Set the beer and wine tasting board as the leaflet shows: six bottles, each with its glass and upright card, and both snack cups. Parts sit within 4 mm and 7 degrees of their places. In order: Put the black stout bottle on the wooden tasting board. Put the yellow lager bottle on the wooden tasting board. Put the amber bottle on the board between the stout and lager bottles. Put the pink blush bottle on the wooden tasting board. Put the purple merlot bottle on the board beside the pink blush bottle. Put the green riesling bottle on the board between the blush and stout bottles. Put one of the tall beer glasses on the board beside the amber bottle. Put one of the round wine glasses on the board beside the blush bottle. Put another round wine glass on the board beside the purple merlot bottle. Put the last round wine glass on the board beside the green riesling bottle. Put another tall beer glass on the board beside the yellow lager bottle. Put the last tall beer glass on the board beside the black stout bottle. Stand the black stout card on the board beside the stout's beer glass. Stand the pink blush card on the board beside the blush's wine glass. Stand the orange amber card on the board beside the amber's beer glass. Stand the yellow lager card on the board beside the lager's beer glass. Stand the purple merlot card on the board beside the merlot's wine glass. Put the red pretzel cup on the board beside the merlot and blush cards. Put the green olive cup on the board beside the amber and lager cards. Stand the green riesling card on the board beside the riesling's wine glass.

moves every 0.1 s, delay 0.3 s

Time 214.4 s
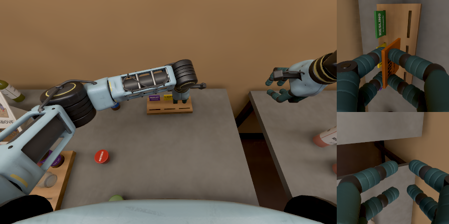C557 R581585325499592539501461592012t519499628i519527631m481527631r481500625e626548243 L508623353500592540505540408000t519501629i519487634m481486634r481500627e437572303 E500557

L432488483e438491475
L432490482499499499500e438491468
L432490480e441489463
L432491479
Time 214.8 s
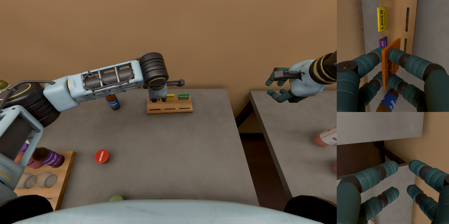C557 R582585325499592539501461592012t519499628i519527631m481527631r481500625e627548243 L487616348501592540505540408000t519501629i519487634m481486634r481500627e415569299 E500557

L432491478500500500500
L432491477
L433490476
L434490475
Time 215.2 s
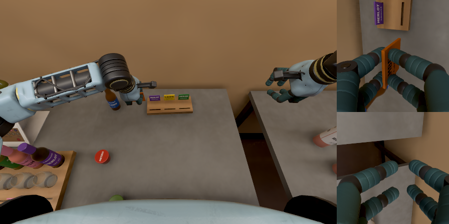C557 R582585325499592539501461592012t519499628i519527631m481527631r481500625e627548243 L465612342502592540506540408000t519501629i519487634m481486634r481500627e395566287 E500557

L435490475499499499500
L435491473
L435490472
L435490471500500500500
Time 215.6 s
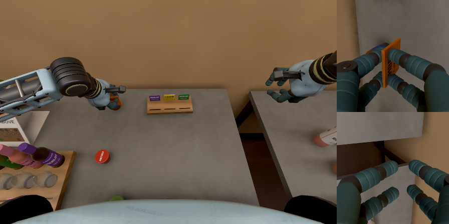C557 R582585325500592539501461592012t519499628i519527631m481527631r481500625e627548243 L446610335502592540506540409000t519501629i519487634m481486634r481500627e379559268 E500557

L436490470
L437490470500500499500e504471432
L438490469
L439490468
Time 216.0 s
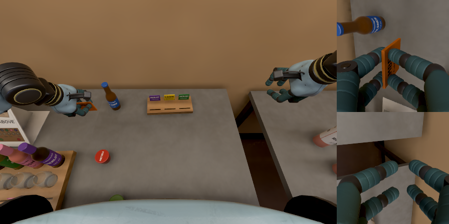C557 R582585325500592539501461592012t519499628i519527631m481527631r481500625e627548243 L424607327503592540507539408000t519501629i519487634m481486634r481500627e372548244 E500557

L439490467
L440490466
L441490465500500499500e519492458
L441490463e519496462
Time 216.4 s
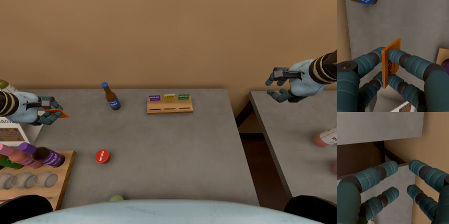C557 R582585326500592539501461592012t519499628i519527631m481527631r481500625e627548243 L400603316504592540507539408000t519501629i519487634m481486634r481500627e374539222 E500557

L442490462e517501468
L442490461500500500500
L443490461
L444490460500500499500
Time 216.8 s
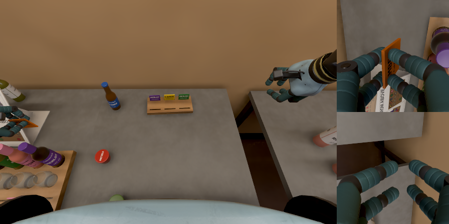C557 R582585326500592539501461592012t519499628i519527631m481527631r481500625e627548244 L380600304505591540507540409000t519501629i519487634m481486634r481500627e381535207 E500557

L444490460
L445490459
L445491458
L446491457500500500500
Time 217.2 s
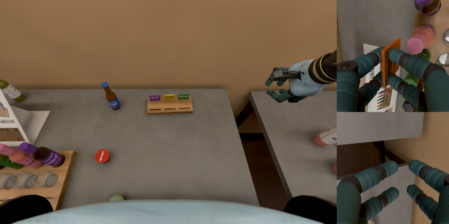C557 R582585326500592539501461592012t519499628i519527631m481527631r481500625e627548244 L360597291506591541508540409000t519501629i519487634m481486634r481500627e386536199 E500557

L447493457
L448499456
L449509457499499500500
L453523460
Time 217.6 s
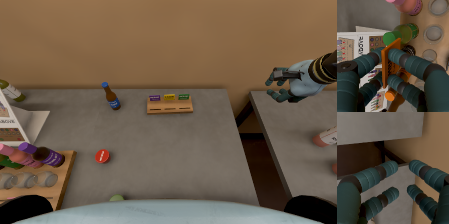C557 R582585326500592539501461592012t519499628i519527631m481527631r481500625e627548244 L341593277507591541508540409000t519501629i519487634m481486634r481500627e387538197 E500557

L458536465499499500500
L466549472499500500500
L473557478499500500500
L481563484
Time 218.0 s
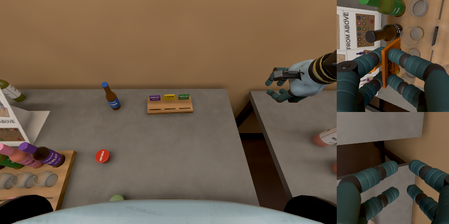C557 R582585326500592539501461592012t519499628i519527631m481527631r481500625e627548244 L324595263508591541509541409000t519501629i519487634m481486634r481500627e384542200 E500557

L486566488
L491566493499499500500
L495564495
L497554498
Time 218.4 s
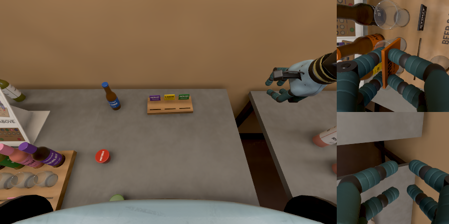C557 R582585326500592539501461592012t519499628i519527631m481527631r481500625e627548244 L314614254510590542509541409000t519501629i519487634m481486634r481500627e380550207 E500557

L498540499
L499523500
hold
hold
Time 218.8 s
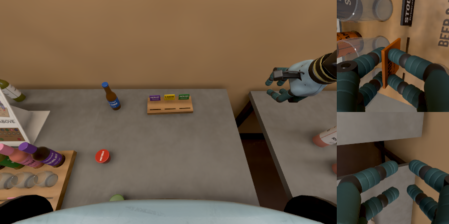C557 R582585326500592539501461592012t519499628i519527631m481527631r481500625e627548244 L312636252510590542510541409000t519501629i519487634m481486634r481500627e377561216 E500557

hold
hold
hold
hold
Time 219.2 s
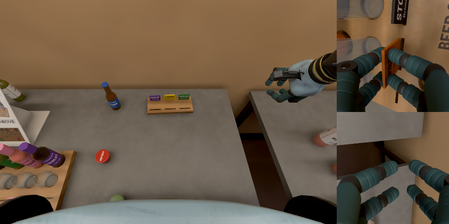C557 R582585326500592539501461592012t519499628i519527631m481527631r481500625e627548244 L311642252509591541510540409000t519501629i519487634m481486634r481500627e377565219 E500557

L502499500
L503499500
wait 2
L501499499
hold
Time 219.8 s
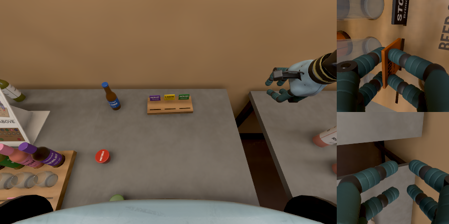C557 R582585326500592539501461592012t519499628i519527631m481527631r481500625e627548244 L311642252509591541510540409000t519501629i519487634m481486634r481500627e377564219 E500557

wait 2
L501499498500500501500
L501500497499499502500
L501502497
L500503498
L499504499
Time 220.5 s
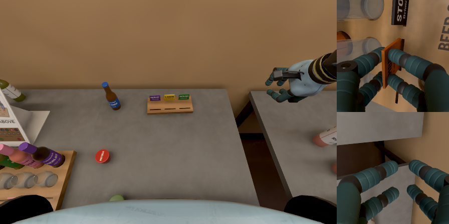C557 R582585326500592539501461592012t519499628i519527631m481527631r481500625e627548244 L312642252509591541510540409000t519501629i519487634m481486634r481500627e377564218 E500557

L497504500
L499504500500500503500e502507496
L502504500500500507500e508503479
L504504499499500510500
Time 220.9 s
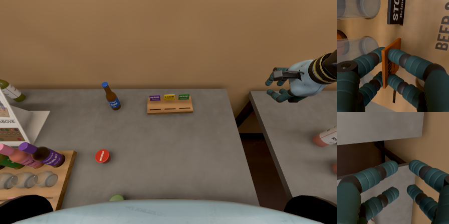C557 R582585326500592539501461592012t519499628i519527631m481527631r481500625e627548244 L311643251507591540510539409000t519501629i519487634m481486634r481500627e377564217 E500557

L505504498500500509500
L504504499500500507500
L503505500
L501506500
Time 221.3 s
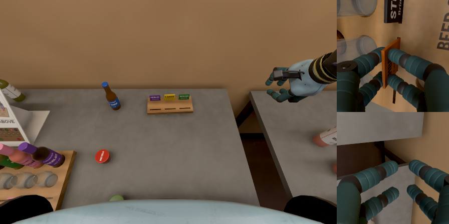C557 R582585326500592539501461592012t519499628i519527631m481527631r481500625e627548244 L311644251502592540508539408000t519501629i519487634m481486634r481500627e379565213 E500557

L501505500
hold
hold
Lt500500499i500507498m500507498r500500498
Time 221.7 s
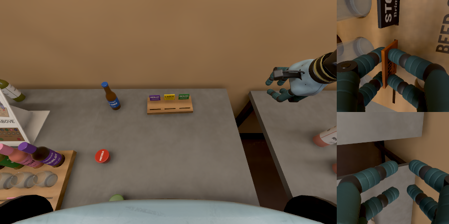C557 R582585326500592539501461592012t519499628i519527631m481527631r481500625e627548244 L312646251497592540505540408000t519501628i519487634m481486634r481500627e381565209 E500557

Lt499500499i500490500m500490500r500501498
Lt499500498i500492499m500491499r500503498
Lt499498498m500492499r500501498
Lt500499499i500492499m500491499r500499499
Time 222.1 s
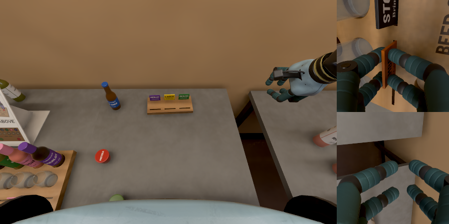C557 R582585326500592539501461592012t519499628i519527631m481527631r481500625e627548244 L312647251496592540505540408000t519502628i519487634m481486634r481500627e381565209 E500557

Lt500500501i500493499m500494499r500498500
Lm500496498
Li500497498
Li500499499
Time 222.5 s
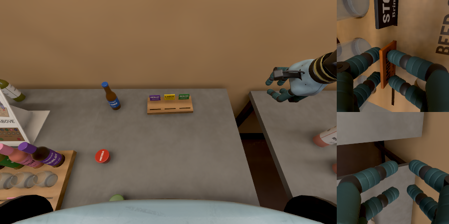C557 R582585326500592539501461592012t519499628i519527631m481527631r481500625e627548244 L312647251497592540505540408005t518501627i519479633m481478634r481502625e381565209 E500557

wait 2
L501499498
L501496497
L501486496
L501473498
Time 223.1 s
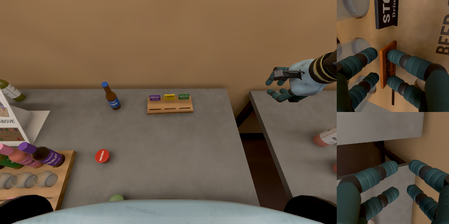C557 R582585326500592539501461592012t519499628i519527631m481527631r481500625e627548244 L312647251497592540505540408012t518501628i519473632m481473632r481500625e381565209 E500557

L502456500
L505444502
L510437505
L515435508
